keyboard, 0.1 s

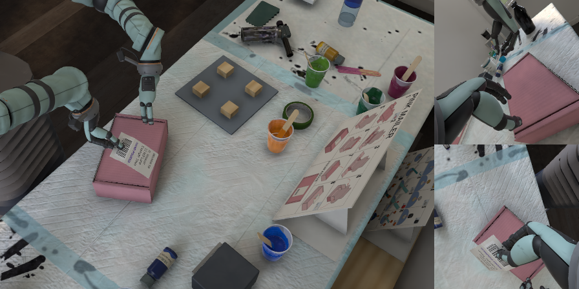R -198 915 619, 83 52 -21, -51 86 11, 0, tips 14 33 104, 18 41 105, 6 41 105. L -143 958 757, 0 100 -7, -8 7 99, 37, tips 12 -14 105, 18 -63 105, 3 -64 105. Base. Camera 1089, 4 82 57, 100 -5 0

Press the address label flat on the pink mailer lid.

R> a2 f2 w11 q2 j1
